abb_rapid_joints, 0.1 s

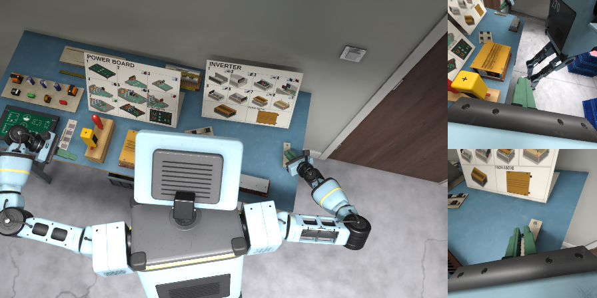R joints 107 107 -123 117 -42 3 -68, 385 -489 61, 78 25 -57, 32 -95 1, 8. L joints 107 75 -83 81 -37 103 -96, 414 401 258, -29 -77 -58, -94 35 0, 0. Torso joints 451. Base. Camera -147 -10 1738, 33 -11 -94, -15 -99 6
T_ROB_R: MoveAbsJ [106.9,107.5,-123.2,117.0,-42.3,3.1,-68.5], vmax, fine, tool0;
T_ROB_R: g_MoveTo 7.9;
T_ROB_L: MoveAbsJ [106.8,74.6,-82.5,81.1,-37.1,103.4,-95.9], vmax, fine, tool0;
T_ROB_L: g_MoveTo 0.0;
Set_torso [450.7];
Set_base [0.0,0.0,0.0];

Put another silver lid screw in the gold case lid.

T_ROB_R: MoveAbsJ [93.0,105.3,-105.8,118.6,-58.0,5.0,-47.9], vmax, fine, tool0;
T_ROB_R: g_MoveTo 0.0;
T_ROB_L: MoveAbsJ [107.1,74.6,-82.4,81.2,-37.1,103.4,-95.8], vmax, fine, tool0;
Set_torso [449.7];
Set_base [0.0,0.2,0.0];
